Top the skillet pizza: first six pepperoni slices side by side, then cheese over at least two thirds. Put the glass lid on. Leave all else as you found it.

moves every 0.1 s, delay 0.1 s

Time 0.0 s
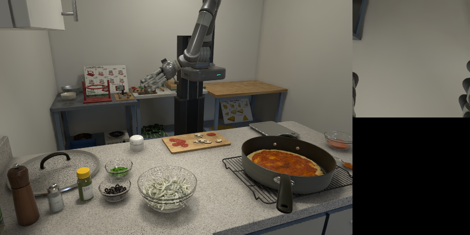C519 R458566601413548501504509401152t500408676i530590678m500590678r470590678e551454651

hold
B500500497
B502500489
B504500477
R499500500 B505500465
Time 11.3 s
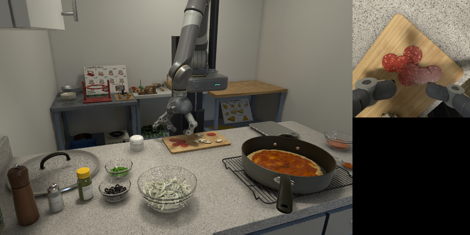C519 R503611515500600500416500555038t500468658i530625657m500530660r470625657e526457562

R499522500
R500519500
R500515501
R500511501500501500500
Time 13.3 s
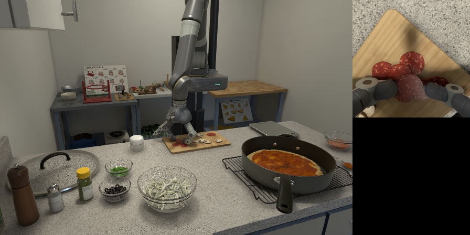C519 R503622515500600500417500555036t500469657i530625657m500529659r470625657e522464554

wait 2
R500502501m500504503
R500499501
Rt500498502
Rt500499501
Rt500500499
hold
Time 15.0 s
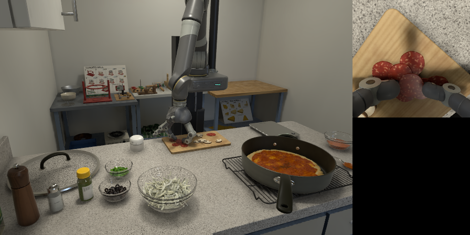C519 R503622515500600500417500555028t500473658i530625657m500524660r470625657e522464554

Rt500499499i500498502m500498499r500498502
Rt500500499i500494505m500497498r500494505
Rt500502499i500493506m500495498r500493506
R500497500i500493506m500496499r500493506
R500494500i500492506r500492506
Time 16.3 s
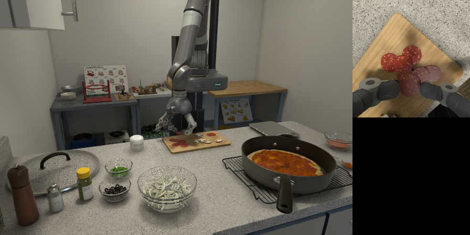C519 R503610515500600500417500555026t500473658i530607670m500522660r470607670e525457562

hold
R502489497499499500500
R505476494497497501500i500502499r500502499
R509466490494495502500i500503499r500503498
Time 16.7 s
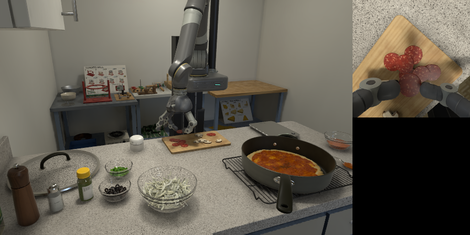C519 R504605514499600498415500553025t500473658i530605671m500522660r470605671e527454566

R514461486490494503500i500505498m500498499r500505498
R518461482485493504500i500504498r500505498
R520466479481492505500i500503498r500504498
R522473478480492505500t500501500i500503498r500502498
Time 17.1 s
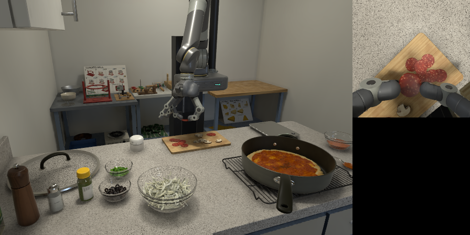C519 R510590507496598480411505545025t500473657i530610668m500522660r470611668e530447579

R524480477480492504500i500503498r500503498
R529487473480490503500i500503498
R535491468482488503500t500502500
R541496463487488503500r500501499
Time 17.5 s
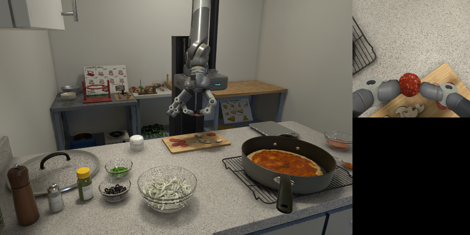C519 R525581493496585448404512526025t500473658i530614666m500522660r470615666e531443588

R548500460492487503500i500501499r500502498
R553502460495486503500
R553502463497486503500r500500499
R555503466499487503500
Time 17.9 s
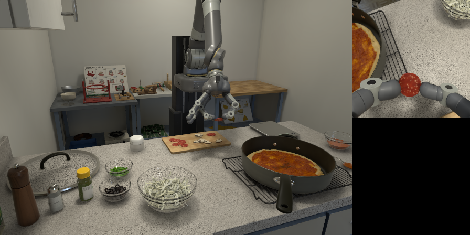C519 R545582478503581441401509508025t500474658i530614665m500522660r470616664e536447580

R557504469501487504500
R559505471503487505500
R559505473504487505500
R558504474504487505500e529521482
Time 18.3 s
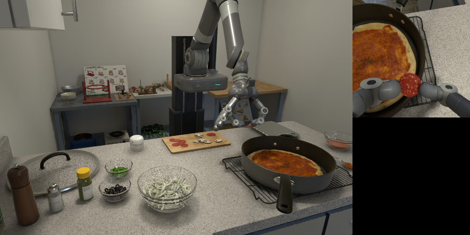C519 R574584464509584446401501485024t500474658i530615665m500522660r470615664e555456570

R556504475504487505500e524522482
R549504477503489505500e521522483
R543503481502491504500e518520485
R532502486502493503500e513516488
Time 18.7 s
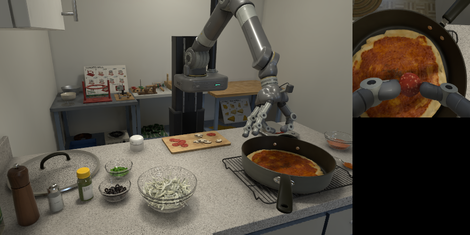C519 R597586454511587452405495468024t500474658i530615665m500522660r470615664e565466563

R521501491501495501500e508511492
R510500495500497500500
R503500498500499500500
R500499500
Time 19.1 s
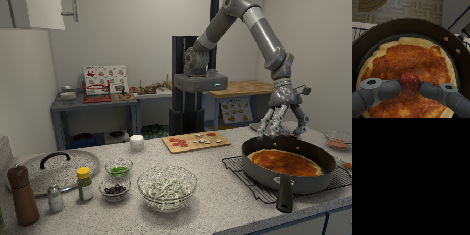C519 R603586452512588454407494463024t500474658i530615665m500522660r470615664e568469560

hold
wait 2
R502503501504500501500
R504507503508500503500
R507510504511500505500
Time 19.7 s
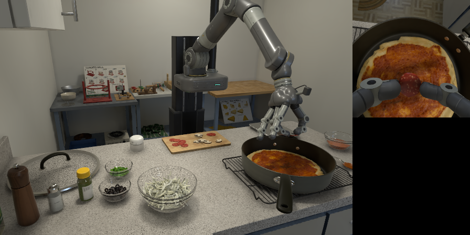C519 R603587452511590458407494463024t500474658i530615665m500522660r470615664e569471559

R509512505514500506500
R511514506517500507500
R512517507519500508500
R512521506518500507500
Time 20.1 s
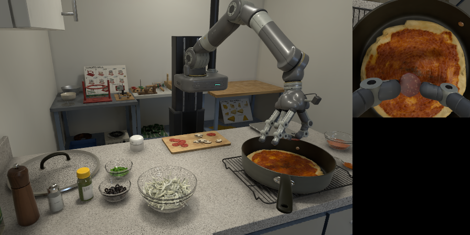C519 R607592455502597476408493462024t500474658i530615665m500522660r470615664e573480554

R509525506515500505500
R504532504509500503500
R501536502
R500532501
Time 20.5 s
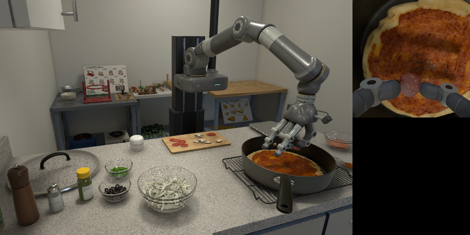C519 R610605458493600497408493460024t500474658i530615665m500522660r470615664e578501544

R500525500
R499518500
R499513500
R500506500
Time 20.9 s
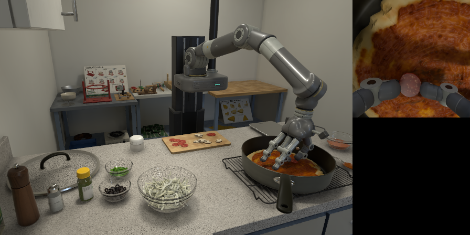C519 R610615458493600497408493460024t500474658i530615665m500522660r470615664e579505542

hold
hold
hold
Rt500501499m500499500
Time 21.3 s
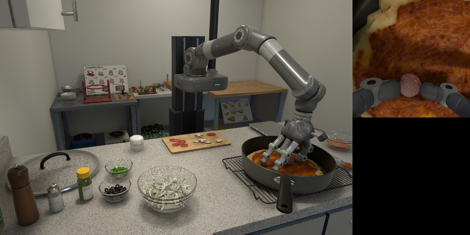C519 R610617458494600497408493460024t500474658i530615665m500522660r470615664e579506542

hold
Rt500499500m500501500
Rt500497500m500502499
Rt500496500m500504499
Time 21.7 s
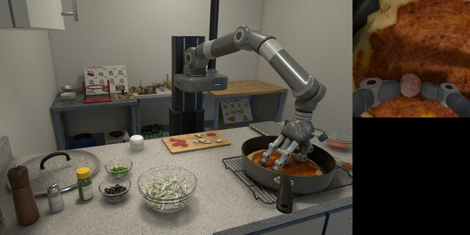C519 R610617458494600497408493460025t500474658i530615665m500522660r470615664e579506542

Rt500495500i500504497m500507500r500504498
Ri500507495r500506496
Ri500508494r500507495
Ri500505495r500505496
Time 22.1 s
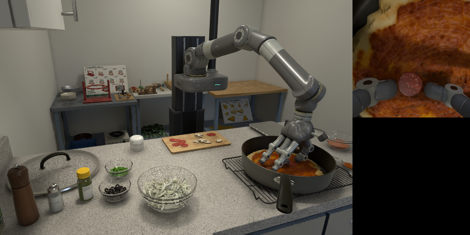C519 R610617458494600497408493460036t500469658i530621660m500529660r470620661e579506542

Ri500503497r500504497
R500498500i500502498r500502498
R500488500i500503497
R500475500r500501499
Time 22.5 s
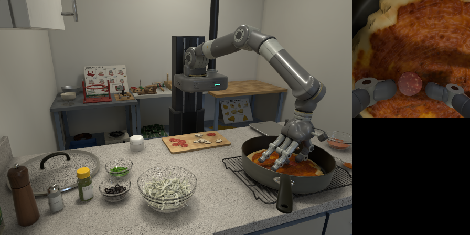C519 R610615458494600497408493460038t500468658i530621661m500529660r470622659e579505543

R500462500i500505496r500504497
R498456501500501500500
R490462502496502498500r500502498
R481472505491502495500
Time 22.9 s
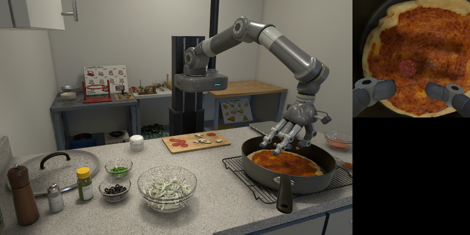C519 R609598458495600494408493462038t500468658i530623659m500529660r470625657e577492547

R477477507488503494500
R475481507486503493500
R474485508484503493500
R470488510483503493500
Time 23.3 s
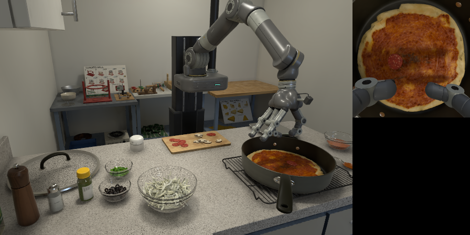C519 R598589460505596473406496467038t500468658i530623658m500529660r470625656e568470559

R467491511482504493500
R461493513482505494500
R451495518482506494500
R442496522485507496500
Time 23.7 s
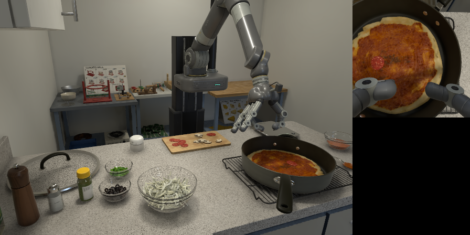C519 R580585466512584447403499475038t500468658i530623658m500529660r470625657e555457569

R438498525491507499500
R440500527497507500500
R442502528501508501500
R442502530503508501500
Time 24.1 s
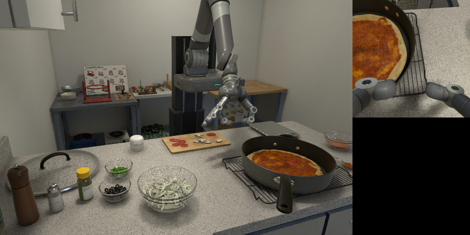C519 R553585477506580440401498487038t500468658i530623658m500529660r470625656e540449576

R443502533503508502500
R444503535505509502500
R447504535511509501500
R452507533517508500500
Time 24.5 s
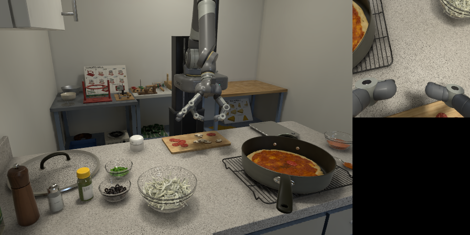C519 R528586492498585447400497499038t500468658i530623658m500529660r470625656e531445583

R460511528521506499500e489501499
R469514522523505499500e490506487
R474519519524505498500e490511476
R477525518522505497500e489516467
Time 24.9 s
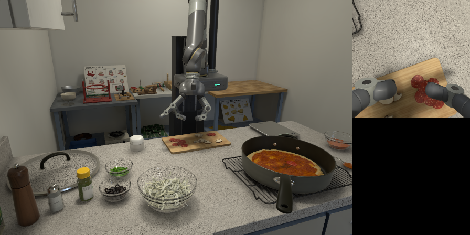C519 R513591502496596473400497506038t500468658i530623658m500529660r470625656e526446582

R480531516519504496500
R484532513514503497500
R489527509508502498500
R494518506504502499500
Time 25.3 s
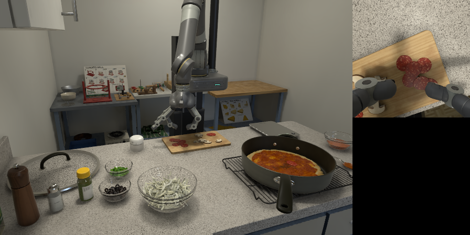C519 R505605509499600498401500512038t500468658i530623658m500529660r470625656e521454567

R498508503
hold
hold
R500500500
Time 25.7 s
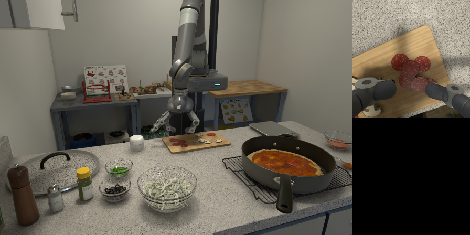C519 R504608511500600500401500513038t500468658i530623658m500529660r470625656e519457563

hold
R500504500
R500514499
R500522498
R500525498
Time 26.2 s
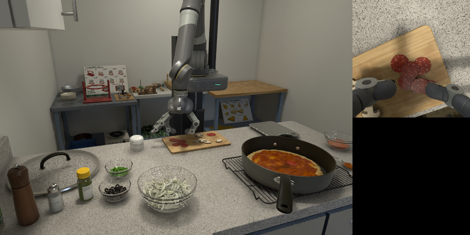C519 R504611510500600500401500513038t500468658i530623658m500529660r470625656e519458561

R500522499
R500516501
R500510501
R500505500
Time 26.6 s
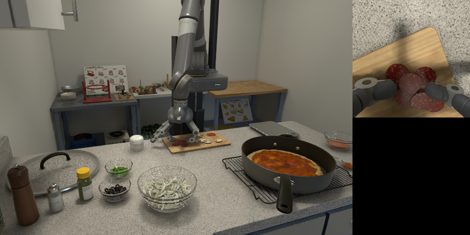C519 R504621510500600500401500513038t500468658i530623658m500529660r470625656e517465554

hold
hold
Rt500503500i500501499m500498500
Rt500506500m500495500
hold
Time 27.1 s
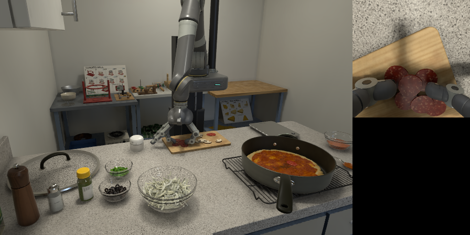C519 R504622510500600500401500513037t500468658i530623658m500529660r470625656e517465554

Ri500502498m500495500
Rt500503500m500495500
Rm500495500
Rt500503500m500495501
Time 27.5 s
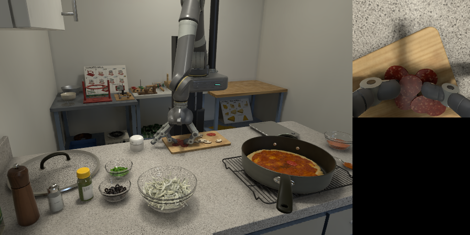C519 R504622510500600500401500513026t500474658i530622659m500523660r470625656e517465554

Rt500504500m500495501
Rt500504500m500495500
Rt500504500m500495500
Rt500504500m500495500
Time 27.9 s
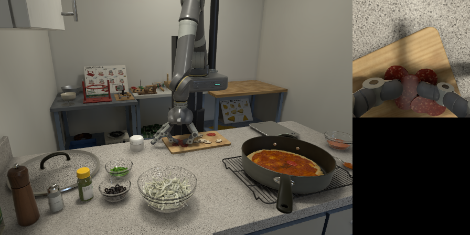C519 R504622510500600500401500513016t500477658i530622660m500517660r470625656e517465554

Rt500504500m500495500
Rt500504500m500495500
Rt500505500m500495500
Rt500505500m500495500
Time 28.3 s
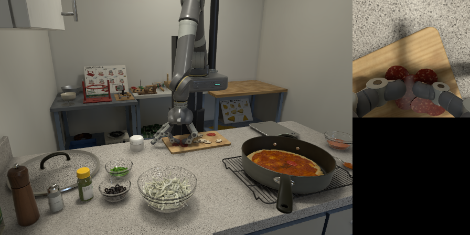C519 R504622510500600500401500513005t500482659i530622660m500510660r470625656e517465554

Rt500505499
Rt500505499
Rt500505499
Rt500505500
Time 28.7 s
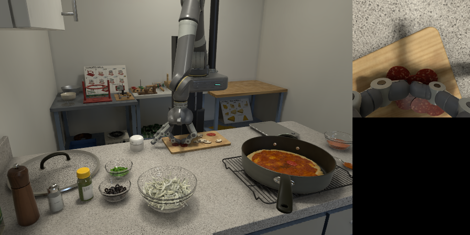C519 R504622510500600500401500513000t500487658i530622660m500507661r470625656e517465554

Rt500501499i500502498m500496498r500498502
Rt500502498i500498502m500495497r500493506
R500498500i500496503
R500495500i500495504r500493506
R500492500i500496503r500492506
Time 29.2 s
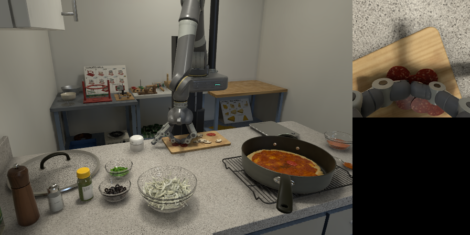C519 R504621510500600500401500513000t500488658i530617664m500507660r470619662e518464554

R500490501
R500487501i500501499r500496503
R500483500i500502499r500496503
R500483500
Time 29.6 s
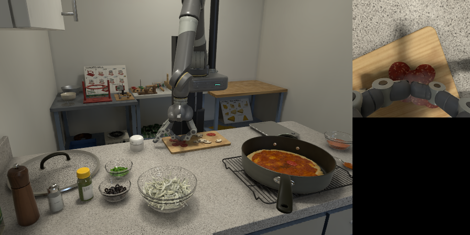C519 R504617510500600500401500513000t500488658i530611668m500507660r470613667e518462557

R500485500t500501499m500497498r500498501
R500491500i500502498r500501499
hold
Ri500500499r500500499
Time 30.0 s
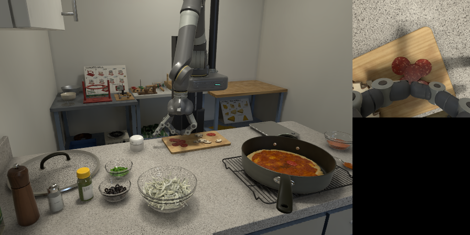C519 R504610510500600500401500513000t500487658i530614666m500507660r470610669e520458561

Ri500497502r500499500
Rt500501499m500498499
Rt500497499i500500501m500502499r500503498
Rt500489500i500507495m500513500r500509494
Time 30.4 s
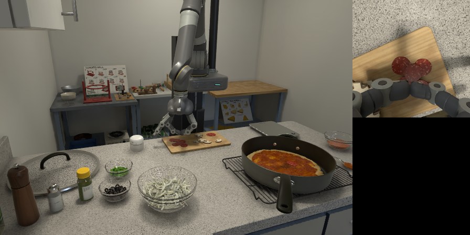C519 R504610510500600500401500513000t500487658i530612667m500507660r470610668e520458561

Rt500482501i500511491m500521500r500514490
Rt500483502i500508493m500520501
Ri500507494r500507494
Rr500502498
